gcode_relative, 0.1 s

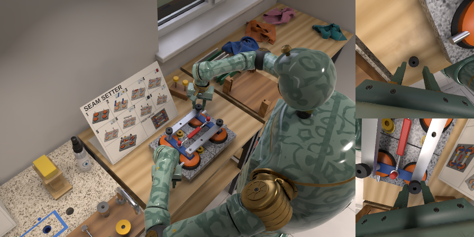R 446 -215 151, 0 0 -100, 95 30 0, 31. L 396 155 61, -1 -1 -100, -86 -50 1, 43. Base. Camera 114 613 1123, 30 -57 -77, -87 -49 2

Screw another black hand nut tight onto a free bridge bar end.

T1 G91 G1 X0.0 Y0.0 Z0.0 A0.0 B-0.1 C-12.9 S18.1
